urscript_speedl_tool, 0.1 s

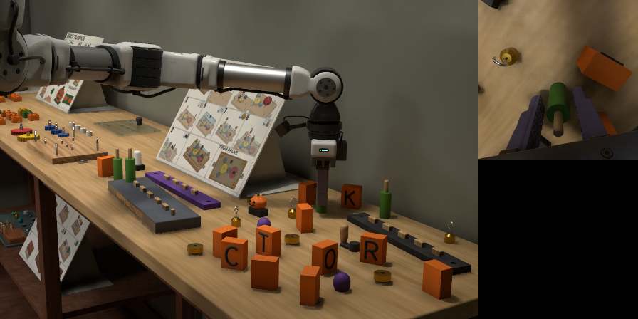R 168 401 1369, 0 100 0, 11 0 99, 34. Base. Camera 434, 0 23 97, 100 0 0

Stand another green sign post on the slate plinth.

speedl(in_tool([0.000, 0.000, 0.000, 0.00, 0.00, 0.00]), a=5)
rq_move(254)
set_base([0.000, 0.000, 0.00])
